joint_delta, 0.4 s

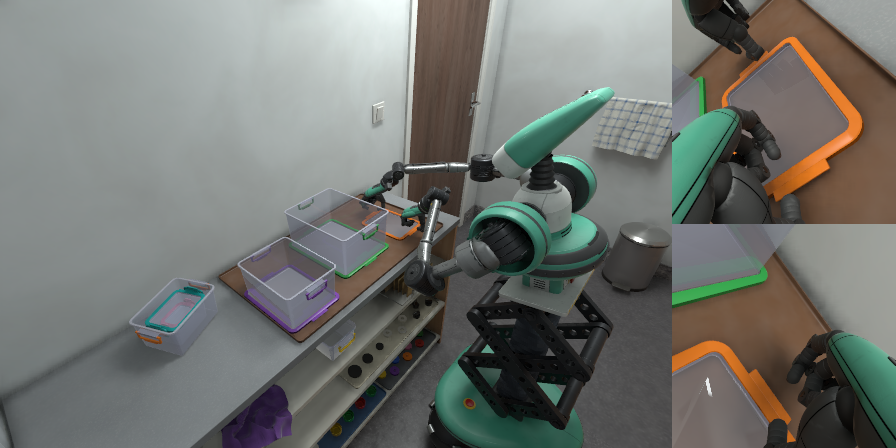R joints 93 14 -87 52 74 -51 16, 713 -24 32, 0 0 -100, 90 44 -1, 22, tips 17 21 107, 17 72 108, 6 44 74, -10 40 66, -21 39 59. L joints 51 13 -54 110 11 -102 57, 497 -18 26, 0 0 -100, -100 -2 0, 21, tips 17 -22 106, 17 -72 107, 6 -44 75, -10 -40 66, -21 -39 60. Torso joints 195. Base. Camera -195 1063 866, 62 -58 -54, -71 -70 -6

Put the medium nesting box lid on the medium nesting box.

R480480505464503520475501t500500500i499500500m500500500r500500500l500500500 L493496494478493518504501t500500500i500500500m500500500r500500500l500500500 B500500500
